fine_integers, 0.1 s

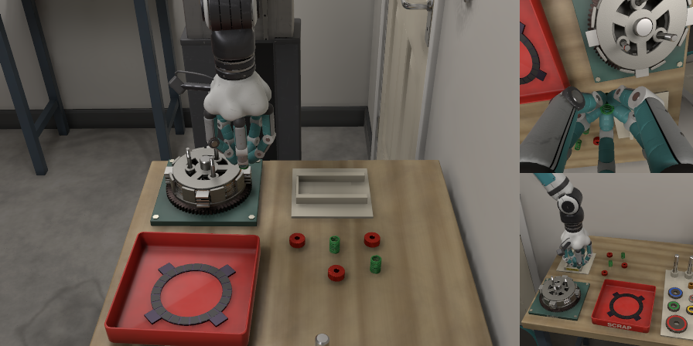R 539 63 981, 1 0 -100, -42 91 0, 12, tips 0 -13 146, 13 -4 146, 8 12 146, -8 11 146, -13 -4 146. Base. Camera 1372 173 1562, -80 -8 -59, -7 100 -5
53897,6303,98067,-6724,30613,47,1182,0,-1290,14647,1346,-411,14610,840,1210,14639,-816,1150,14639,-1257,-368,14620,0,0,0

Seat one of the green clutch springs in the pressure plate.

50087,3716,98891,-6754,30702,30,3,0,-198,14034,-65,58,13782,-98,-129,13700,120,-163,13710,128,117,13807,-2,1,0
